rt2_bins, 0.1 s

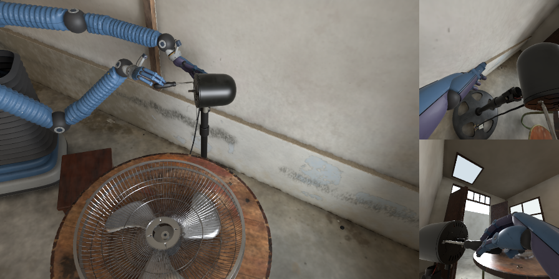R 911 -403 831, 75 -58 -31, -20 -65 73, 16, tips 15 27 144, 23 56 142, 7 61 143, -9 36 58. L 1045 -358 763, -11 -86 -49, -88 -15 45, 5, tips 62 -120 84, 26 -137 132, -5 -143 138, -21 -132 135. Camera 765 -1476 1616, 23 65 -73, 96 -29 5

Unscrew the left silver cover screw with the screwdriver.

0 128 127 127 113 129 129 251 128 128 128 128 128 128 128 128 128 128 128 128 128 128 128 128 128 128 244 128 128 128 128 128 128 128 128 128 128 128 128
